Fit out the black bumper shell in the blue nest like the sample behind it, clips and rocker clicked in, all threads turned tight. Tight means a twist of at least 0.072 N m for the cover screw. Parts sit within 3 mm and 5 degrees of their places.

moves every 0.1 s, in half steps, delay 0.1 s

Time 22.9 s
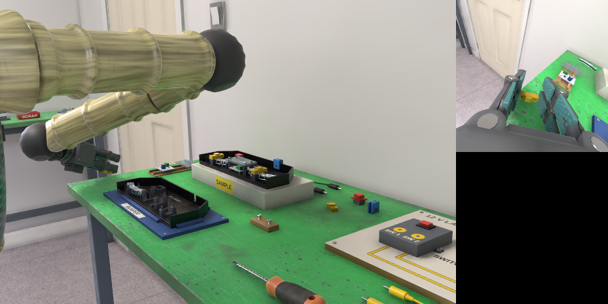C513 R411574558542546578588499453035e492506472

R522480479435500536500
R522494479431500537500
R522512479431500537500
R520528479435500536500
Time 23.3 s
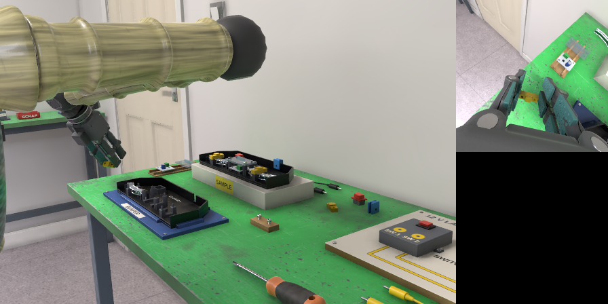C513 R416570553526584547588499453035e501501463

R517540483444500532500e502552495
R514542486454500526500
R509534490470500516500
R504522494484500508500
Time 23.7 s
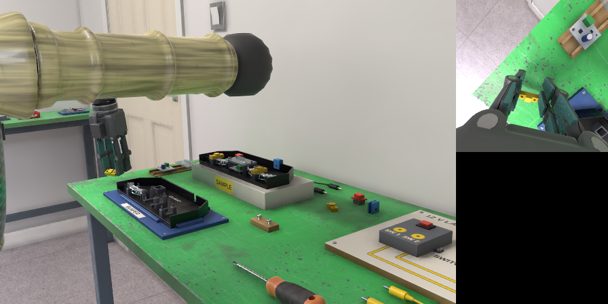C513 R420577549503600508588501453035e503510461

R501512497
R502504499498500501500
R502502499
R500504500
